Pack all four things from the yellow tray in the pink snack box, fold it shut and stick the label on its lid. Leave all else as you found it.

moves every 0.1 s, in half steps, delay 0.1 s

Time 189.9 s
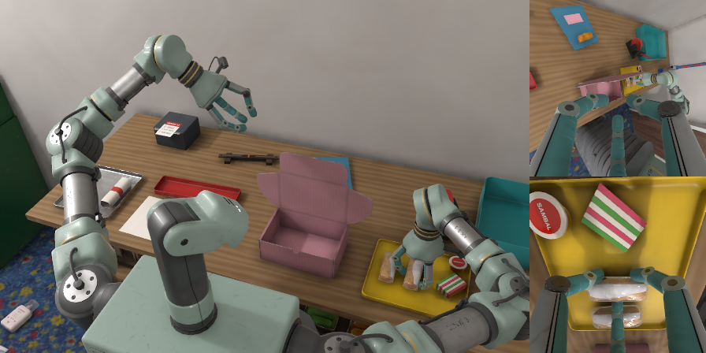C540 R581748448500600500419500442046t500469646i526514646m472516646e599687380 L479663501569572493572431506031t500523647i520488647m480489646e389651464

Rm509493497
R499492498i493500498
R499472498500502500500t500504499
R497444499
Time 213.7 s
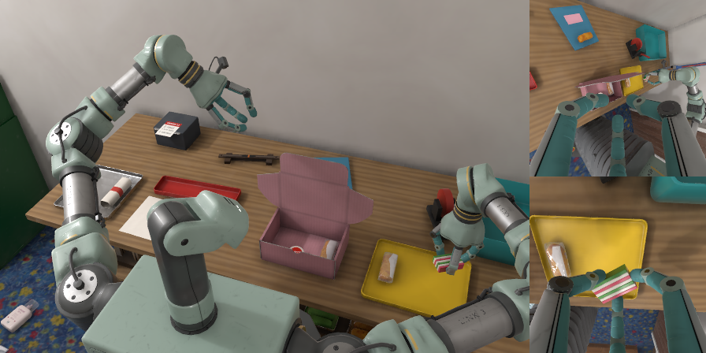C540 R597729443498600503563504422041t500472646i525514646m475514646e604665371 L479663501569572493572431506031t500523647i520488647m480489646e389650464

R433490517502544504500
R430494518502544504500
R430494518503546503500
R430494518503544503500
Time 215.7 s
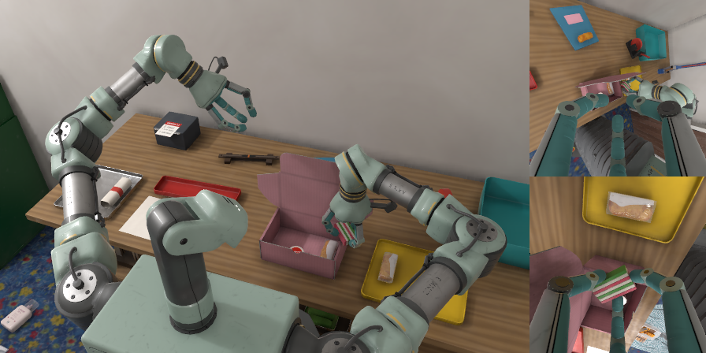C540 R537724464500599514434510426040t500472646i524514646m476514646e584674404 L479662501569572493572431506031t500523647i520488647m480489646e389650464

R437496531503544503500
R438498532503544503500
R438496532503544503500
R443498530503540503500
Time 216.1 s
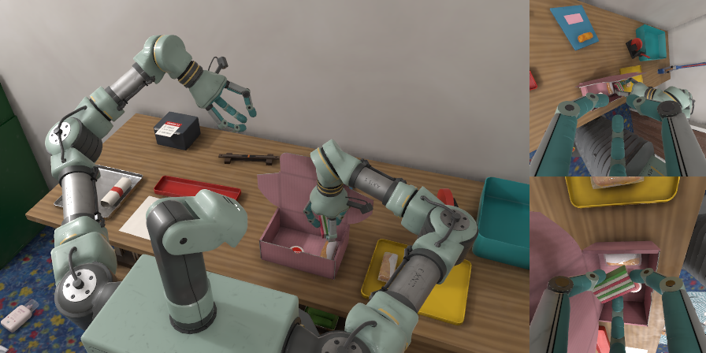C540 R526724470502599515416509446040t500472646i524514646m476514646e575675412 L479663501569572493572431506031t500523647i520488647m480489646e389650464

R452496524503534503500
R469498515503522501500
R487496505501510502500
hold
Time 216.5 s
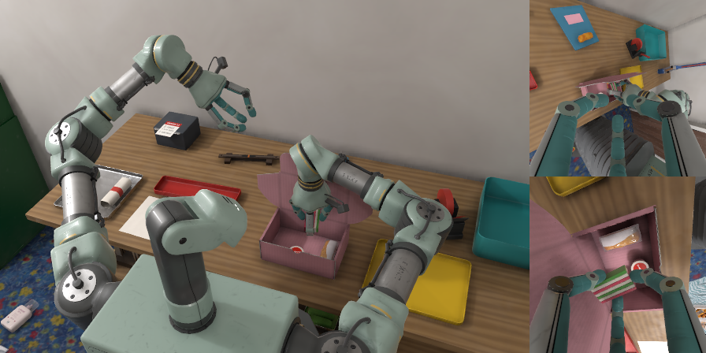C540 R517724475503599515406508466040t500472646i524514646m476514646e566676418 L479663501569572493572431506031t500523647i520488647m480489646e389650464

Ri495496498m504497499
hold
hold
hold
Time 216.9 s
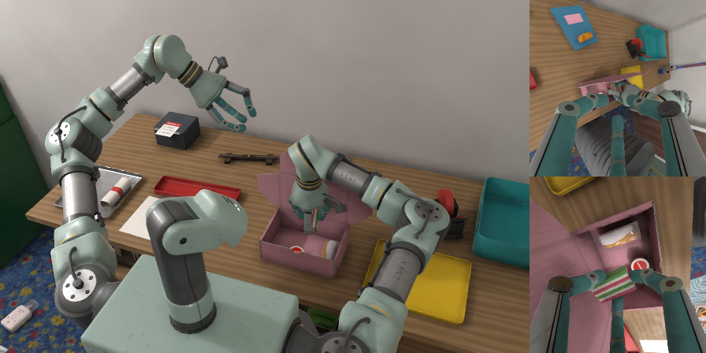C540 R517724475503599515406508467040t500472646i524514646m476514646e566676419 L479663501569572493572431506031t500523647i520488647m480489646e389650464

R503498497
hold
hold
hold
hold
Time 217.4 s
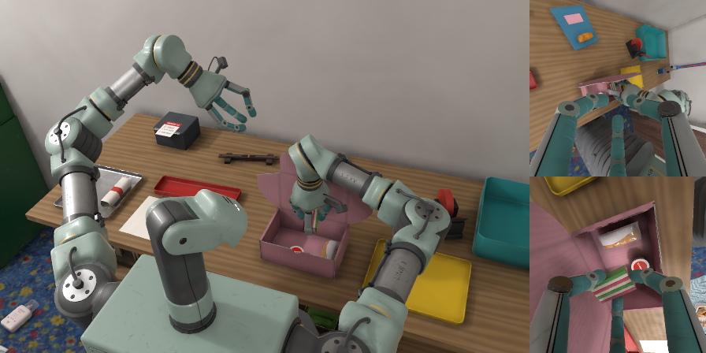C540 R517724475503599515406508467040t500472646i524514646m476514646e566676418 L479663501569572493572431506031t500523647i520488647m480489646e389650464

R502520499
R503542501
R503570503
R503578507
R503580507
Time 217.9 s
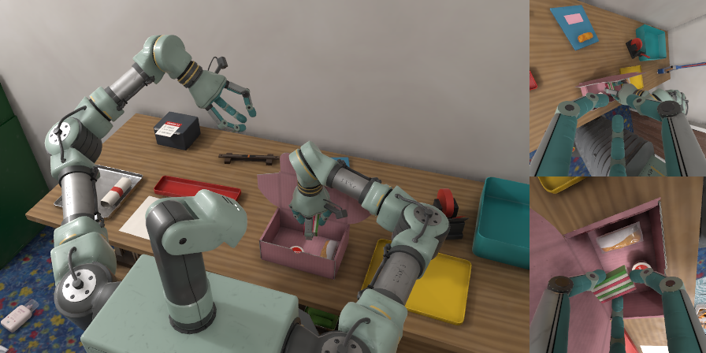C540 R517731476503599515406508467040t500472646i524514646m475514646e566680418 L479663501569572493572431506031t500523647i520488647m480489646e389650464

R503572507
R502556506
R502542504t500503499i497497498
R501522502t500501500i499499500m501499500
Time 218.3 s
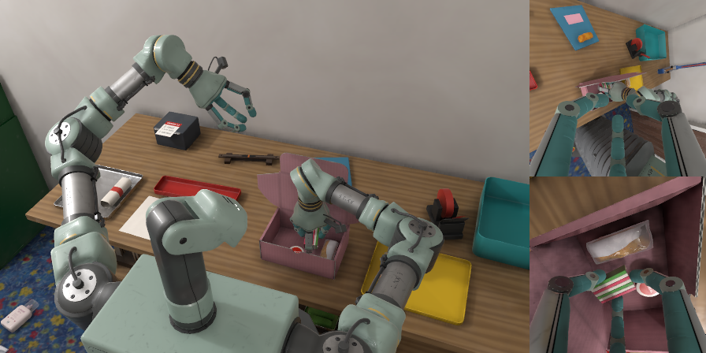C540 R518744478503599515406508467040t500472646i524514646m475514646e565689418 L479663501569572493572431506031t500523647i520488647m480489646e389650464

R501510497t500499500i501500500m499500500
Rt500498500i502501500m498501500
Rt500497500i503502500m497502500
Rt500497500
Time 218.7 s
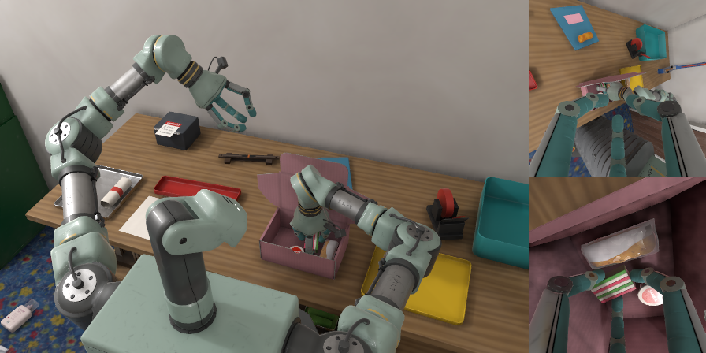C540 R518748478503599515406508467042t500470646i525514646m475514647e564691417 L479663501569572493572431506031t500523647i520488647m480489646e389650464

Rm498501500
Ri502501500m498501500
Rt500499500
Rm499501500
Ri501501500
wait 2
R500474496501502502500
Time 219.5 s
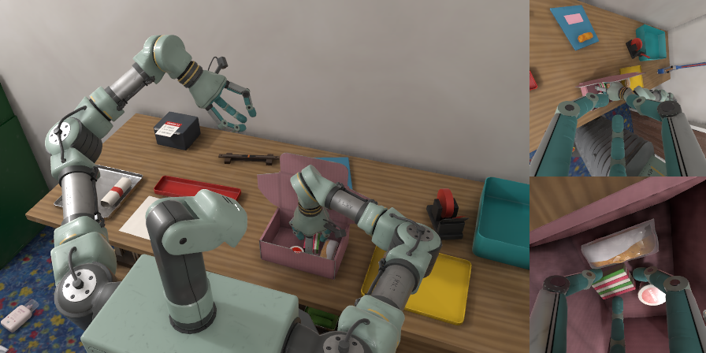C540 R518748478503599515406508467051t500467646i529517646m471517647e564691417 L479663501569572493572431506031t500523647i520488647m480489646e389650464

R499450492
R497420488501504502500
R501408482498508501500
R514406477496518502500
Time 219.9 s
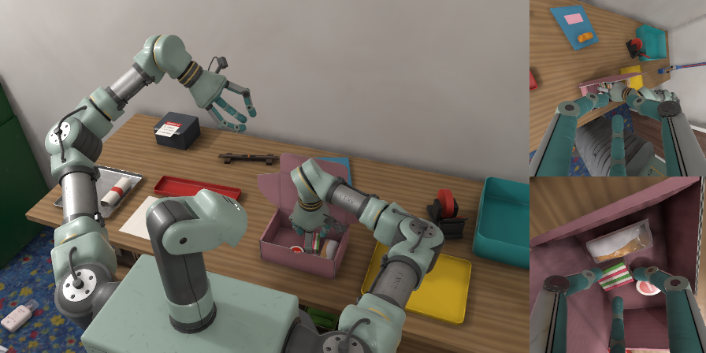C540 R518741477502599516406507468051t500467646i529517646m471517647e565687418 L479663501569572493572431506031t500523647i520488647m480489647e389650464

R533418469493530503500
R560446458492538506500
R586472447492542506500
R605494439492542506500
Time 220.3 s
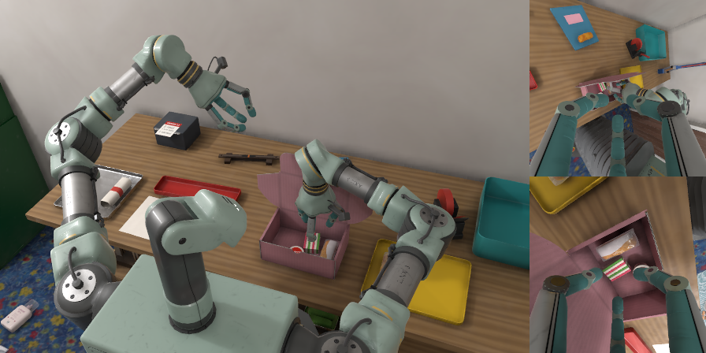C540 R522727473503599512402505482051t500467646i529517646m471517647e570678416 L479663501570571493572431506031t500523647i520488647m480489646e389650464

R610502441491542504500t500495500i504502500m496502500
R610508448491542504500t500492500i506503500m494504500
R610512457491540504500
R607518466493540503500
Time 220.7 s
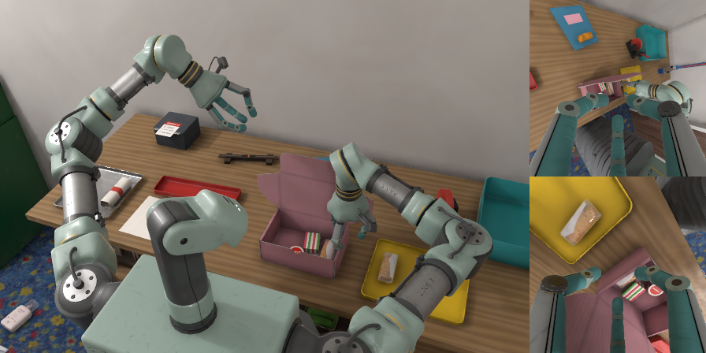C540 R541727463502600506400502508058t500462646i532519646m468518647e583679405 L479663501569572493572431506031t500523647i520488647m480489646e389650464

R602520475493538503500t500499500
R586520484494532502500
R567514489495524504500
R536508494496514502500
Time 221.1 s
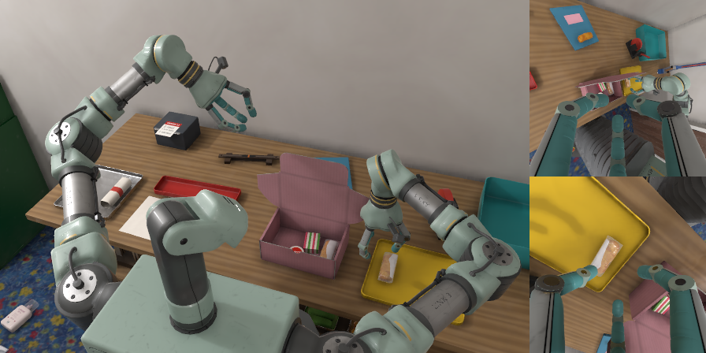C540 R559730457501600502405500531065t500459646i535520646m465521647e591681395 L479663501569572493572431506031t500523647i520488647m480489646e389650464

R516502496498506501500
hold
hold
hold
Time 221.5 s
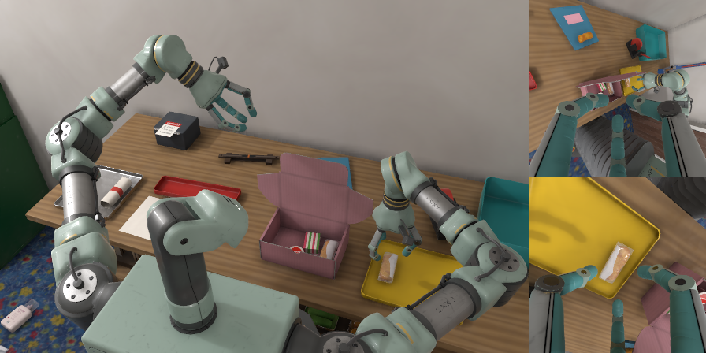C540 R564732457500600500407500537065t500459646i535520646m465521647e593681393 L479663501569572493572431506031t500523647i520488647m480489647e389650464

hold
hold
R497498499
hold
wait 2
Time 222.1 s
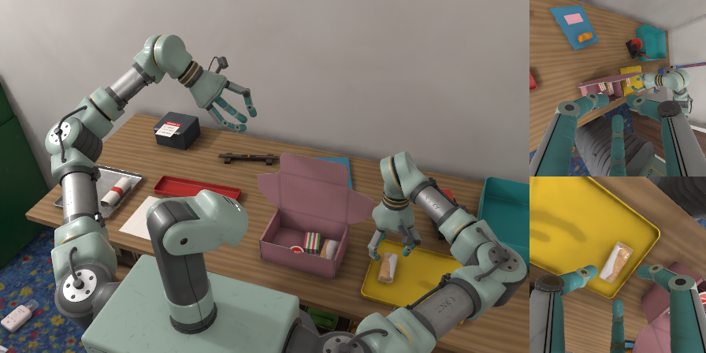C540 R563732457500600500407500537065t500459646i535520646m465521647e592681393 L479663501569572493572431506031t500523647i520488647m480489646e389650464

R498514496
R497532497
R497550497
R499554498
R500552496
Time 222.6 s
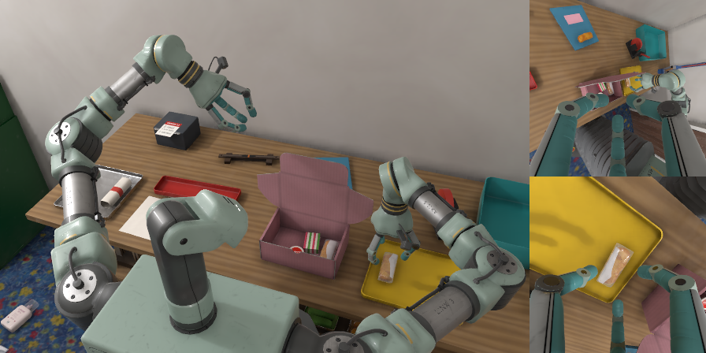C540 R563736457500600500407500536065t500459646i535520646m465521647e592684393 L479663501569572493572431506031t500523647i520488647m480489646e389650464

R498544496
R498536496
R499530498
R499520498
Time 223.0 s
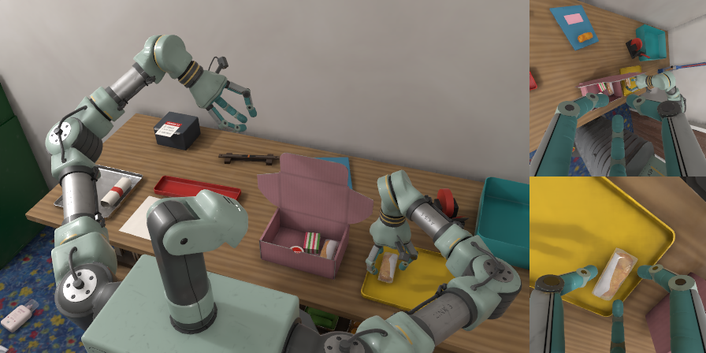C540 R563744457500600500407500537065t500459646i535520646m465521647e592690392 L479663501569572493572431506031t500523647i520488647m480489646e389650464

hold
R499500498
Rt500504500i497498500m504498500
Rt500512500i490494500m510494500
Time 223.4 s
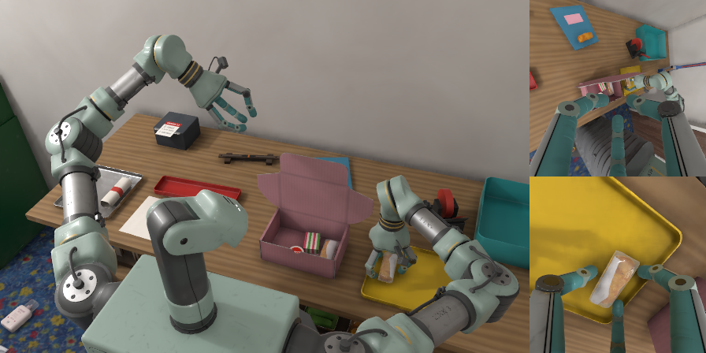C540 R563748457500600500407500537065t500459646i535520646m465521647e591692392 L479663501569572493572431506031t500523647i520488647m480489646e389650464

Rm510494500
Rt500505500i496498500m504498500
Rt500502499i497498499m504497498
Rt500504498i495496498m505496497
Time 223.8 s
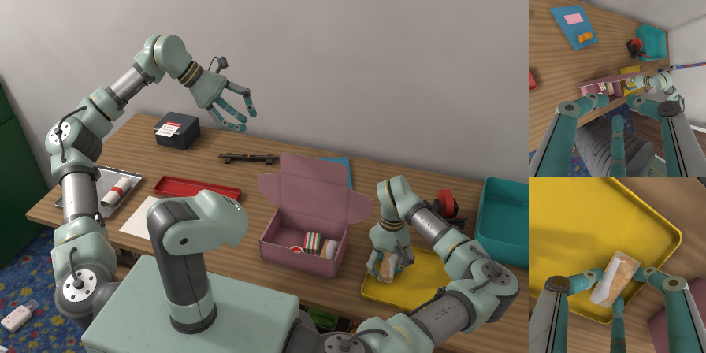C540 R563748457500600500407500536049t500467647i528516647m473517647e591692392 L479663501569572493572431506031t500523647i520488647m480489646e389650464

hold
Rt500507498i495495498m505496499
Ri496496499m503496500
Ri497496499
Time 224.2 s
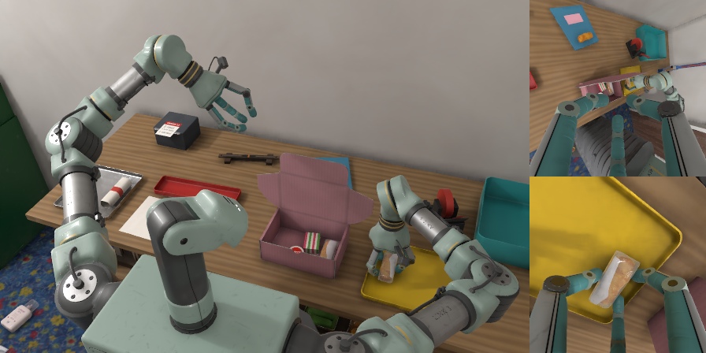C540 R563748457500600500407500537045t500467646i525515646m475516645e591692392 L479663501569572493572431506031t500523647i520488647m480489646e389650464

Rm502495499
hold
R499492498 L503500497
R499472498500498500500 L515512494
R500446500i498495499 L530530494
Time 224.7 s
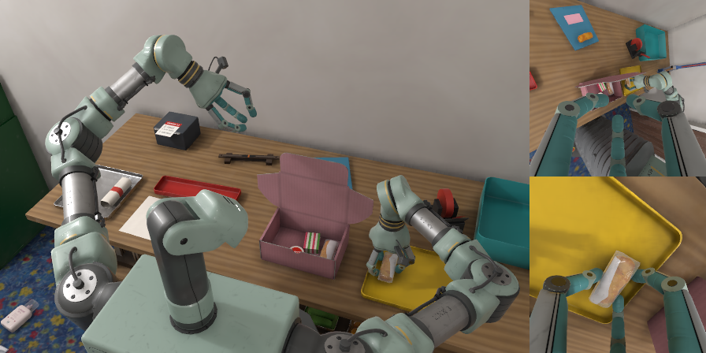C540 R563748457500600500407500537045t500467646i525515646m475515646e591692392 L479663501569572493572431506031t500523647i520488647m480489647e389650464

R496412500502498506500 L551552492
R487394499505498511500 L565570490498500501500
R456396503506498515500 L574576486
R424416505507498517500 L573574487
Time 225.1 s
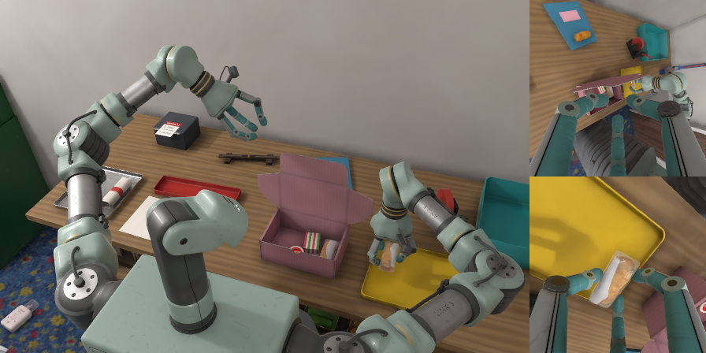C540 R562736457497600501407497535045t500467646i525515646m475515646e593685392 L487671500569572492572431506031t500523647i520488647m480489646e393655466

R392448517504498516500 L561560490
R381470526504498514500 L543546493
R374488535504498516500i499495499m501495499 L522524495
R374494541507498517500 L509510496
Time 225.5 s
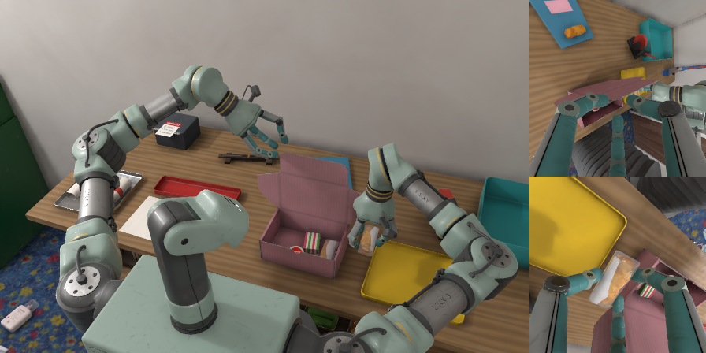C540 R546725460488599504407487534045t500467646i525515646m475515646e588682398 L498682499569572492572431506031t500523647i520488647m480489646e399661469

R378496544508500518500e430538561
R379496548507500517500
R384498548507500517500
R390498548506498515500
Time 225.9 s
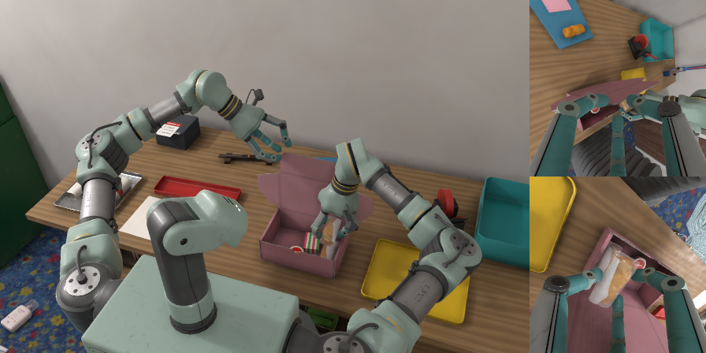C540 R524724468478597508409477533045t500467646i526515646m475515646e577687409 L499684498569572492572431506031t500523647i520488647m480489646e400662469

R408498538505498513500
R432498528504498509500
R462496513
R484498504
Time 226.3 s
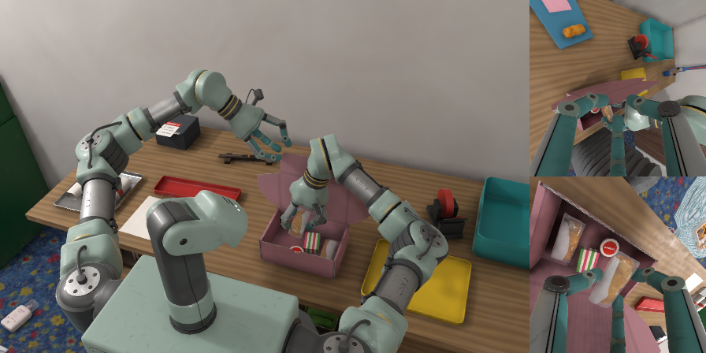C540 R507724476470595510410469531045t500467646i526515646m475515646e565690417 L499684499569572492572431506031t500523647i520488647m480489646e400662469

R497496499
hold
hold
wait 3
R503498497
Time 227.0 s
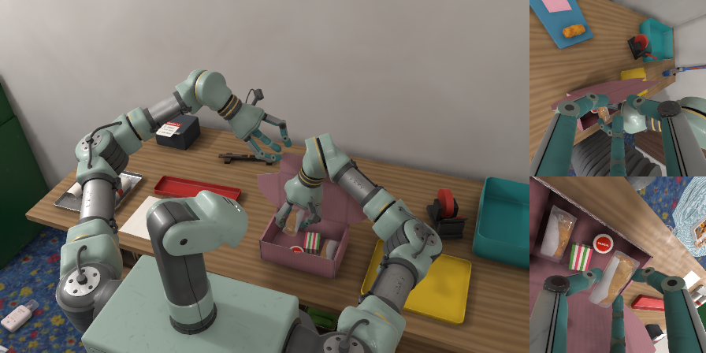C540 R505724477470595511411468531045t500467646i526515646m475515646e564690418 L499684499569572492572431506031t500523647i520488647m480489646e400662469

L503498497
hold
hold
hold
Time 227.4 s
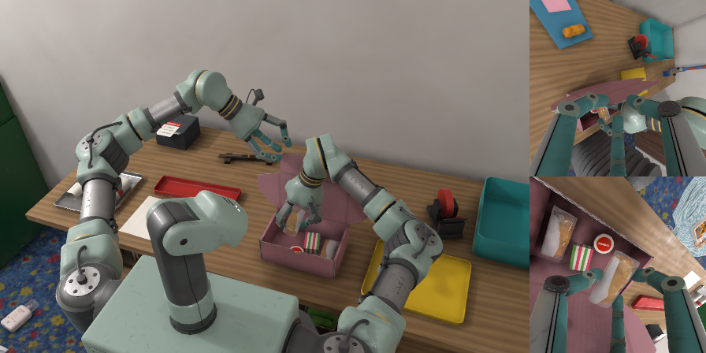C540 R505724477470595511411468531045t500467646i526515646m475515646e564690418 L500684499569572492572431506031t500523647i520488647m480489646e400662469

R494518500500502500500
R486540504
R478566509
R478574514
R478576514
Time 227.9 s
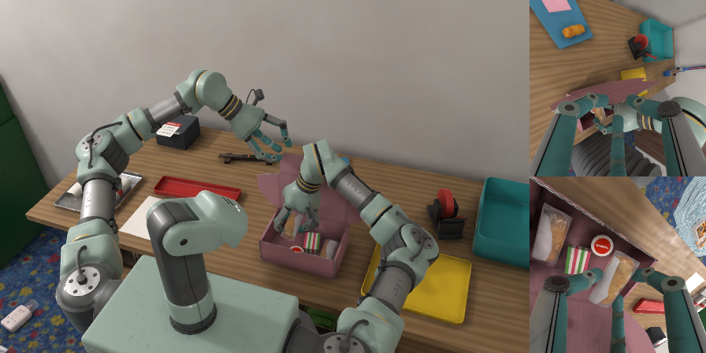C540 R503730478470595511411468532045t500467646i526515646m475515646e562694418 L500684499569572492572431506031t500523647i520488647m480489646e400662469

R479568513
R484554509 L500496496
R488540507t500505499i499496500m500496500
R494522502t500502500i500499500m500499500
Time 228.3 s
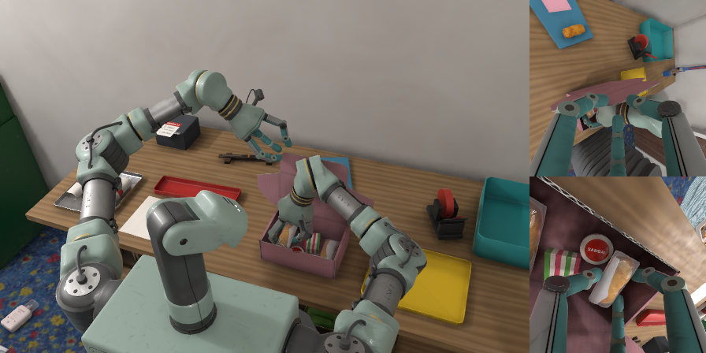C540 R499743481470595511411468532045t500467646i526515646m475515646e557702418 L500684499569572492572431506031t500523647i520488647m480489646e400662469

R498510501501500502500t500499500i501500500m499500500
Rt500498500i502501500m498501500
Ri503501500
Ri502501500m498501500
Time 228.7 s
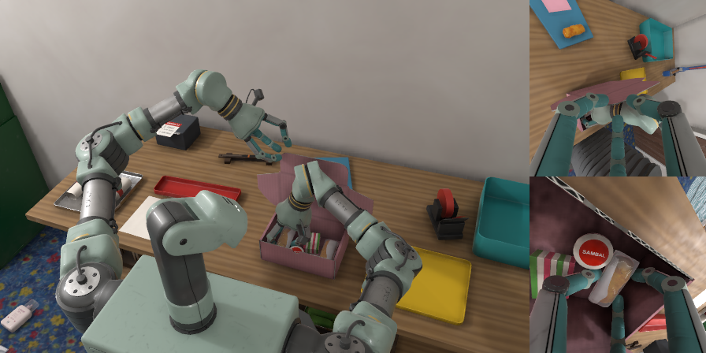C540 R498746482469595511411467532048t500465647i526515646m474515646e556704418 L499684499569572492572431506031t500523647i520488647m480489646e400662469

Ri502501500m497502500
Ri502501500m497502500
Ri502501500
Ri502501500m498501500
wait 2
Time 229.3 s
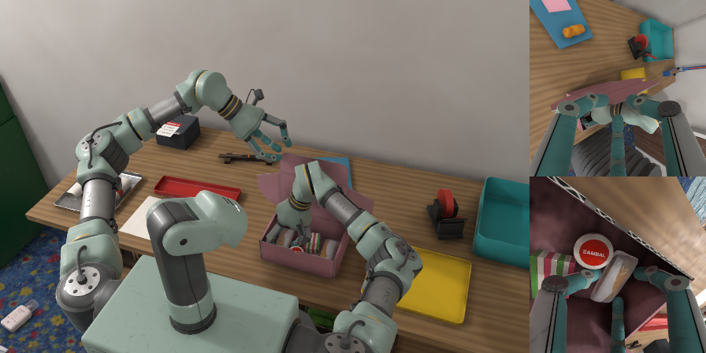C540 R499746482469594511411467532054t500464647i530517646m470518646e556704418 L499684499569572492572431506031t500523647i520488647m480489646e400662469

R508474492 L511510495t500498499i498501499m502501499
R514450488 L522520495t500495498i494504497m506503497
R521428483504496498500 L530530494t500499500i499501500m501500500
R522426480506488498500 L528526495t500497499i496502499m503502499
R520432481512478497500 L520518496t500499501i500500501m499500501
